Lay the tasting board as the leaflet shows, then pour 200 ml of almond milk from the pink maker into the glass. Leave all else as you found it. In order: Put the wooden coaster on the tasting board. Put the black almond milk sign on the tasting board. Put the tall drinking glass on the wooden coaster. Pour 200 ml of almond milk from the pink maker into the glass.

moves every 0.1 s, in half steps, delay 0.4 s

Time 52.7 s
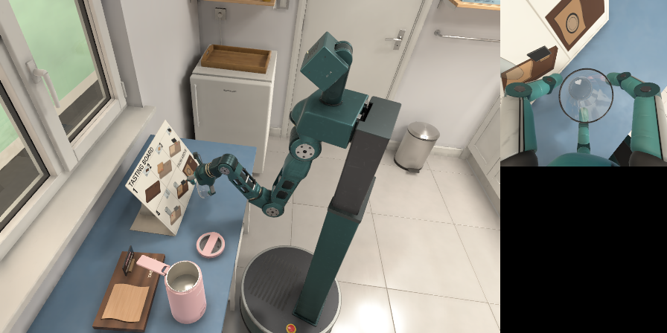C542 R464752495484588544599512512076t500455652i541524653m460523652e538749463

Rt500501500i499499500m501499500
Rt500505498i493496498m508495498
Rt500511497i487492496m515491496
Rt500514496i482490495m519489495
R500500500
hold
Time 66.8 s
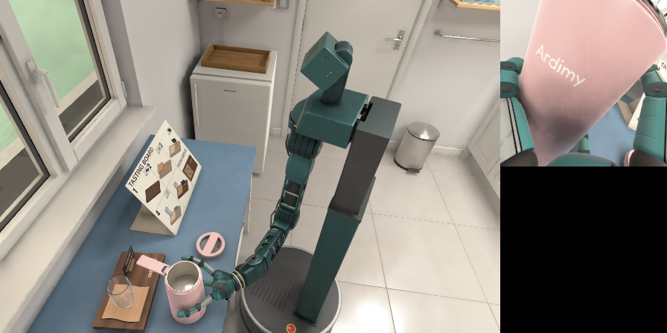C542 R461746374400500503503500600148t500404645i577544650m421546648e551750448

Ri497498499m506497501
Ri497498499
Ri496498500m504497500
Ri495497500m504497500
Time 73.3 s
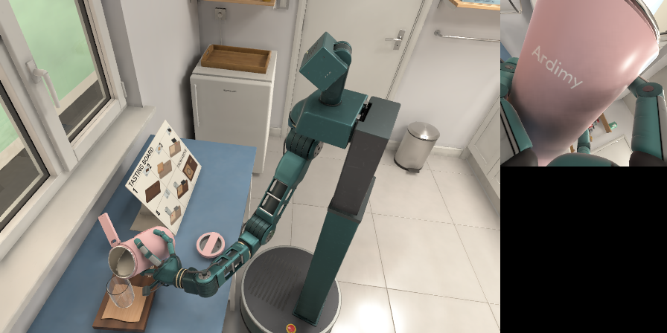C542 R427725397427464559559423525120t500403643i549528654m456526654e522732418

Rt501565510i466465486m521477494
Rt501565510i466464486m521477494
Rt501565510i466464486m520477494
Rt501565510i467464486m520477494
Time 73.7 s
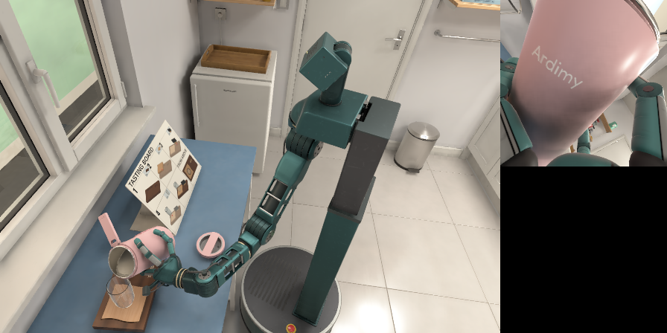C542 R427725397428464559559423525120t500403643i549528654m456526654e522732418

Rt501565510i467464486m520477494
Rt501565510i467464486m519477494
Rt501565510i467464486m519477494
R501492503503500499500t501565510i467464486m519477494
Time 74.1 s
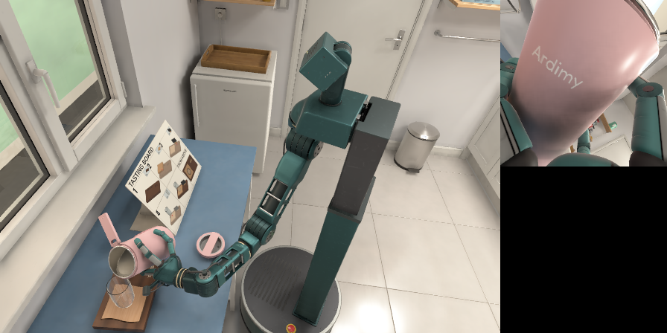C542 R428725397427464559559423525120t500404643i549528654m455526654e523732418

R499490502506498499500t501565510i467464486m519477494
R500488500511498498500t501566510i467464486m519477495
R500486500512500496500t501566510i467464486m518477495
R500486500509500497500t501566510i467464487m518476495
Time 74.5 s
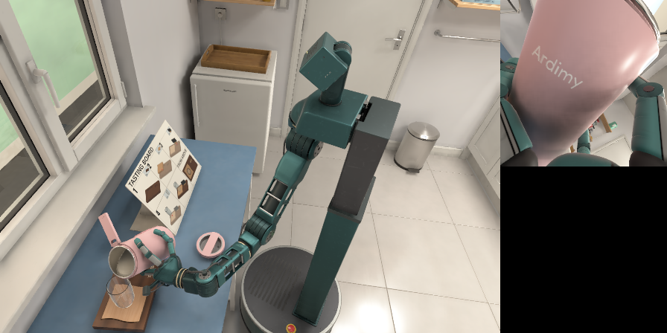C542 R428725397427464559559423525120t500404643i549528654m455526654e523732418

R500484500507500500500t501566510i467464487m518476495
R502486501507500500500t501566510i467464487m518476495
R502486501507500497500t501566510i467464487m517476495
R502488501507500497500t501566510i467464487m517476495
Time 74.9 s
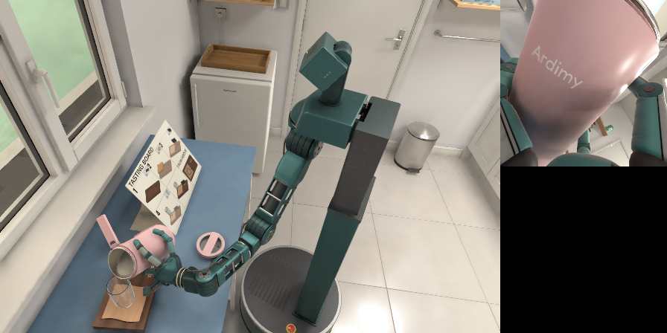C542 R427724397426463556556420521120t500404643i549528654m455526654e523732419

R502488501506500499500t501566510i467464487m517475495
R502488501507500500500t501567510i467465487m517475495
R503486499508500498500t501567510i467465487m517475495
R502486501507500497500t501567510i467465487m516475495
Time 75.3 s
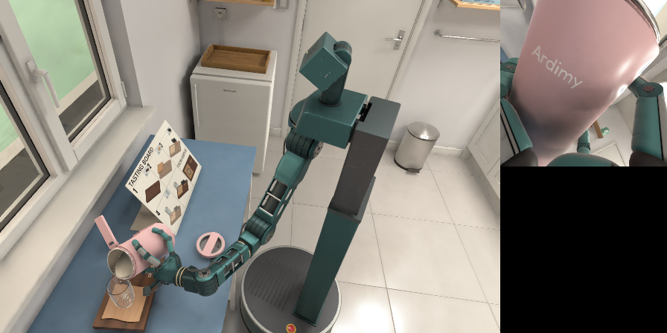C542 R427723396425462554555418518120t500404643i549528654m455526654e523732419

R500486500507500497500t501567510i467465487m516475495
R500488500508500498500t501567510i467465487m516475495
R501488498508500498500t501567510i467465487m516474495
R502488501506500499500t501567510i467465487m515474495
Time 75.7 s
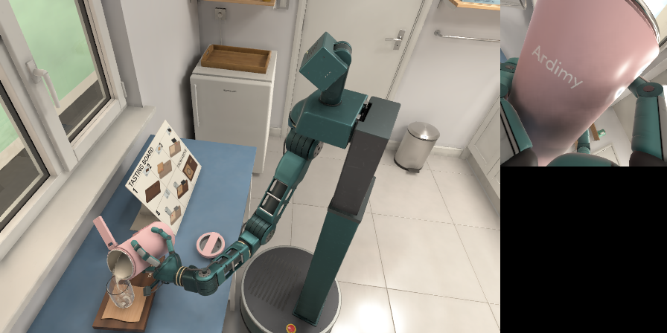C542 R427722396425461553554417514120t500404643i549528654m455526654e523732419

R502486501506500499500t501567510i467465487m515474495
R502486501508500498500t501568510i467465487m515474495
R500486500508500498500t501568510i467465487m515474495
R500488500507500497500t501568510i467466487m515473495
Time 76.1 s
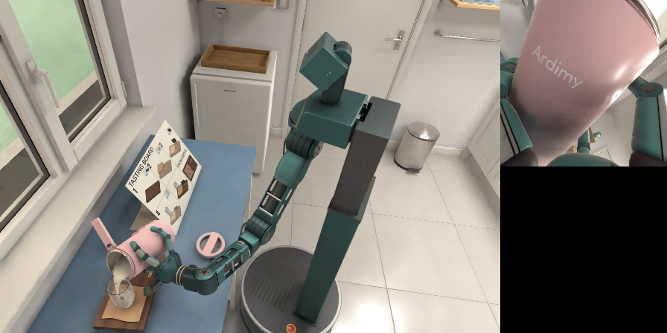C542 R426721396424460551552415511120t500404643i549529654m455526654e522732419

R500488500507500497500t501568510i467466487m515473495
R503488499508500498500t501568510i467466487m514473494
R503486499508500498500t501568510i467466487m514473494
R500486500508500498500t501568509i467466487m514473494
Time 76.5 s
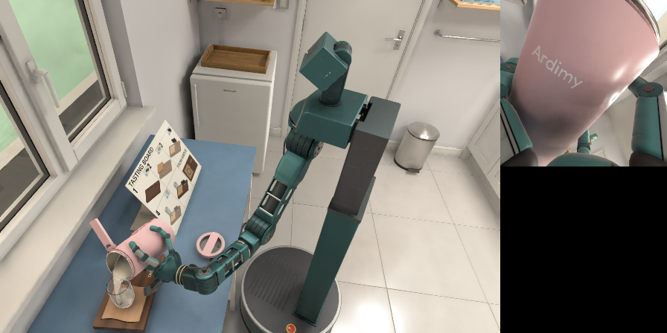C542 R426720395423459549550414508120t500404643i549529654m455526654e522732419

R500486500507500497500t501568510i467466487m514473495
R500488500507500497500t501567510i467466487m514473495
R501488498508500498500t501567510i467466487m514472495
R501488498508500498500t501567510i467466487m514472495
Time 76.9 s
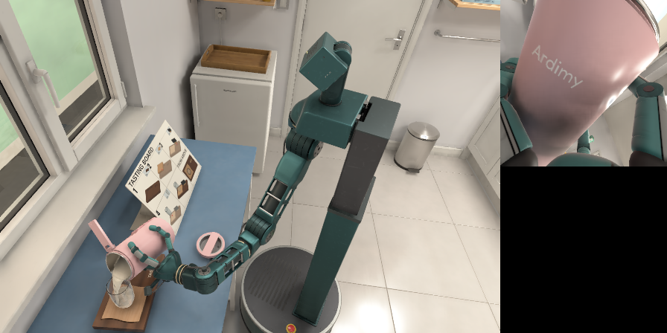C542 R426719395422459548549413504120t500404643i549529654m455526653e522732418

R500488500508500498500t501567510i467466487m514472495
R502488501508500498500t501567510i467466487m514472495
R502486501508502498500t501567510i467466487m514472495
R501486498507500497500t501567510i467466487m514472495
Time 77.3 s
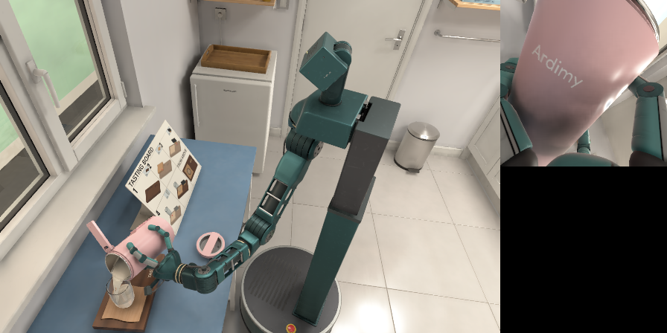C542 R426718394422459546547412501120t500404643i549529654m455526653e522731418

R499488497507500497500t501567510i467466487m514472495
R501488498509500497500t501567510i467466487m514472495
R500488500509500497500t501567510i467466487m514472495
R500488500508500498500t501567510i467466487m514472495
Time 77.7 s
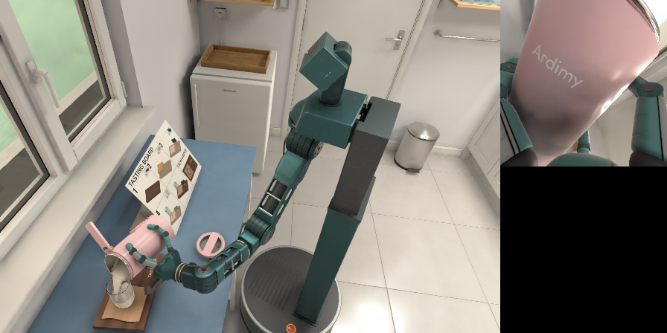C542 R426717394421458545546411497120t500404643i549529654m455526653e522731418

Rt501567510i467466487m514472495
R502490501t501567510i467466487m514472495
Rt501567510i467466487m514472495
Rt501567510i467466487m514472495
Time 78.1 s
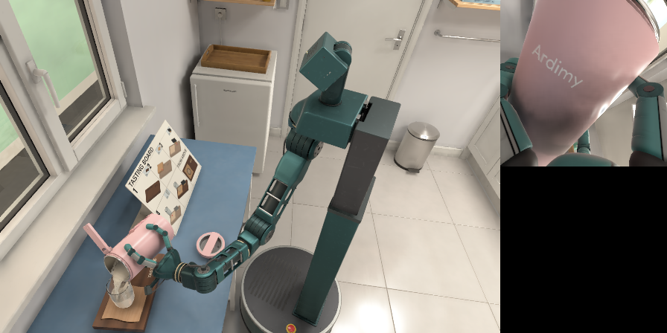C542 R425716393420458543544410493120t500404643i549529654m455526653e522731418

Rt501567510i467466487m513472495
Rt501567510i467466487m513472495
Rt501567510i467466487m513472495
Rt501567510i467466487m513472495
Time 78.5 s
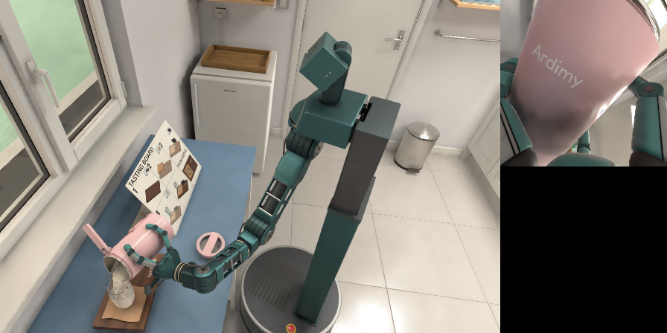C542 R425716393420458543544410492120t500404643i549529654m455526653e522730417

R502496504499500502500t501567510i467466487m513472495
R505502508492500505500t501567510i467466487m513472495
R507512512483500508500t501567510i467466487m513472495
R506516513476500511500t501567510i467466487m513472495
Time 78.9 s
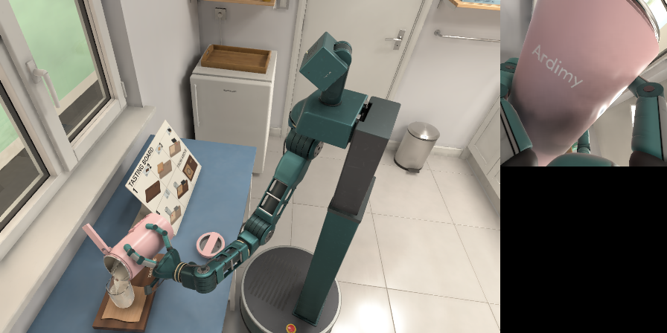C542 R425716393420458543544410492120t500404643i549529654m455526653e522730417

R506518513472500513500t502567510i467466487m513472495
R507518512471500515500t502567510i467466487m513472495
R507518512472500513500t502567510i467467487m513472495
R507514512472500513500t502567510i467467487m513472495
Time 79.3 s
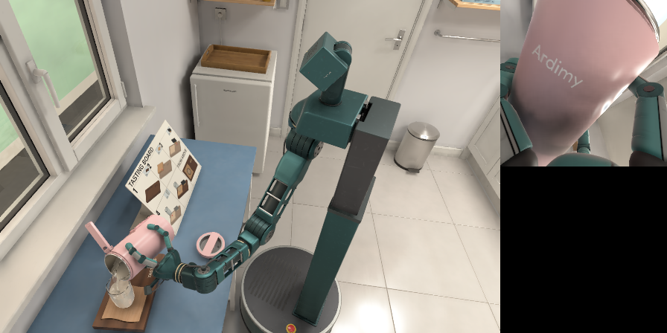C542 R426718394422458546547412500120t500404643i549529654m455526653e522731418

R510506518471500515500t502567510i467467487m513472495
R512500522471500515500t502567510i467467487m513472495
R513492528471500515500t502567510i467467487m513472495
R515488529471500515500t502567510i467467487m513472495
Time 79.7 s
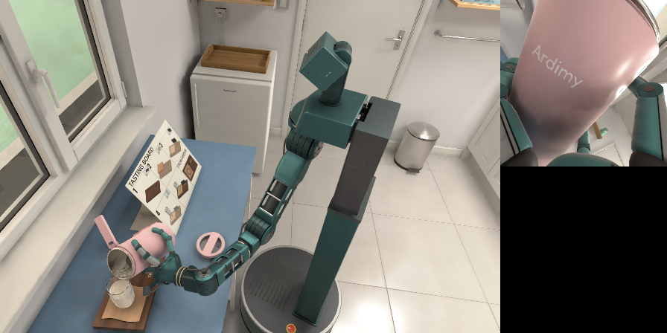C542 R427723397426462555556419519120t500404643i549529654m455526653e522732419

R515486529471500515500t502567510i467467487m513472495
R514486526471500515500t502567510i467467487m513472495
R512488522474500514500t502567510i467467487m513472495
R510490518477500514500t502567510i467467487m513472495
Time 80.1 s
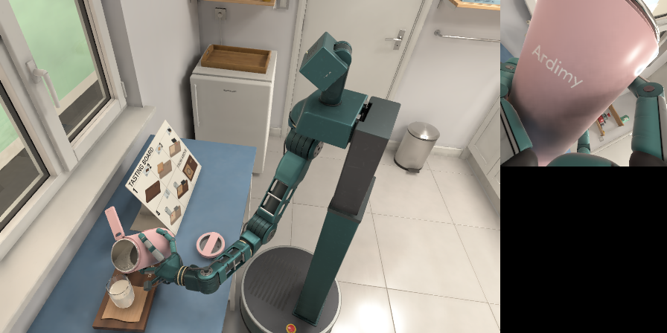C542 R429725401430468564564432537120t500404643i549529654m455526653e524734421

R507492514481500511500t502567510i467467487m513472495
R507492512482500510500t502567510i467467487m513472495
Rt502567510i467467487m513472495
Rt502567510i467467487m513471495
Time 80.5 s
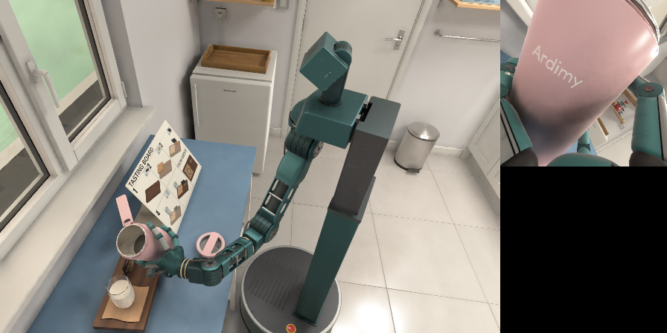C542 R431724407432476570570449550120t500404643i549529654m455526653e526737425

Rt502567510i467467487m513471495
Rt502567510i467467487m513471495
R502494501499500502500t502567510i467467487m513471495
Rt502567510i467467487m513471495
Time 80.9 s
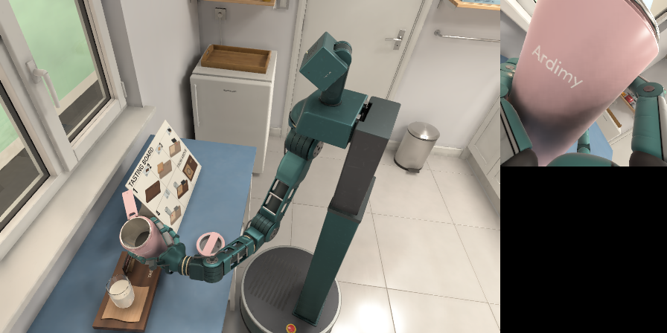C542 R432724409434481572573460556120t500404643i549529654m455526653e527738426

R509492494496496502500t502567510i467467487m513471495
R520488477493486503500t502567510i467467487m513471495
R535490461486474503500t502567510i467467487m513471495
R547492452481468504500t502567510i467467487m513471495
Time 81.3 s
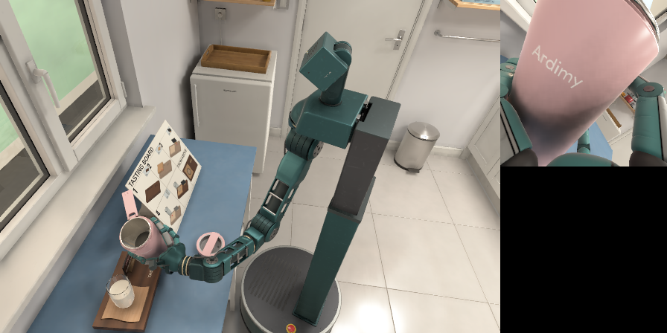C542 R432724409434481572573460556120t500404643i549529654m455526653e527738426

R551496450479464503500t502567510i467467487m513471495
R549500453479462503500t502567510i467467487m513471495
R546506454481462504500t502567510i467467487m513471495
R544510454481462504500t502567510i467467487m513471495
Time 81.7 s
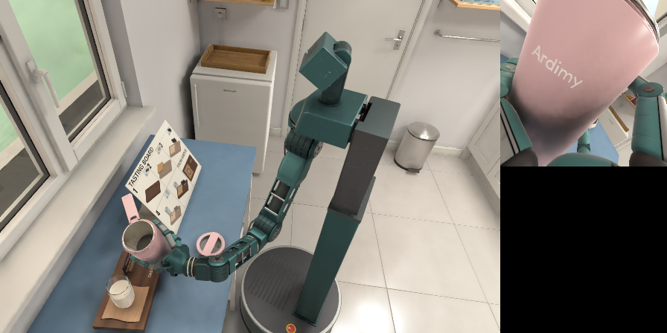C542 R436724404427484566567464565120t500404643i549529654m455526653e531740428

R545516453482462503500t502567510i467467487m513471495
R545522455482462503500t502567509i467467487m513471495
R545530455482462503500t502567509i467467487m513471495
R544540457482462503500t502566509i467467487m513471495
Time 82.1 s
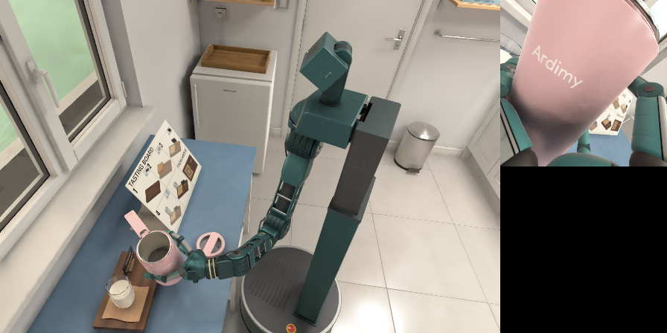C542 R445725394413491548549474583120t500404643i549529654m455526653e540745434

R539548465484468502500t502566509i467467487m514471495
R525546480490482501500t502566509i466467487m514471495
R510536492494492501500t502566509i466467487m514471495
R502526497t502566509i466467487m514471495
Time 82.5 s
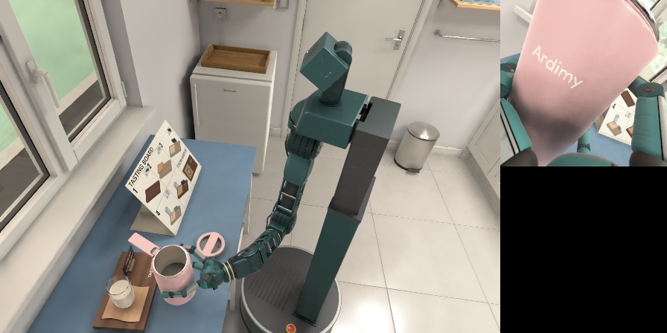C542 R455732381402494519519488597120t500405643i550529654m455526653e547749443

R500516500t502566509i466467487m514471495
Rt502566509i466467487m514471495
Rt502566509i466467487m514471495
R502502501t502566509i466467487m513471495
